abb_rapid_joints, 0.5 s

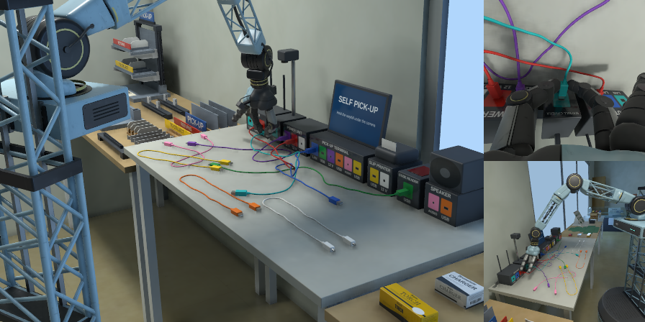R joints 13 64 14 79 -17 26 -64, 900 -36 52, 22 7 -97, 32 94 13, 9, tips 0 -18 175, 30 126 156, 0 14 177, -30 126 156. Torso joints 635. Base. Camera -932 -1194 705, 78 53 -33, 55 -83 -4
MoveAbsJ [12.8,64.4,14.2,78.9,-16.9,26.2,-64.0], vmax, fine, tool0;
g_MoveTo 8.9;
Set_thumb [0.0,-18.1,174.7];
Set_index [30.3,126.1,155.6];
Set_middle [0.0,14.0,176.8];
Set_ring [-30.3,125.9,155.6];
Set_torso [634.7];
Set_base [0.0,0.0,0.0];

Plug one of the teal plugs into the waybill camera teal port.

MoveAbsJ [13.0,65.0,14.5,77.5,-16.9,27.1,-64.5], vmax, fine, tool0;
g_MoveTo 0.5;
Set_thumb [0.0,11.1,159.2];
Set_index [30.3,126.0,155.7];
Set_middle [0.0,-29.9,149.8];
Set_ring [-30.3,126.2,155.4];
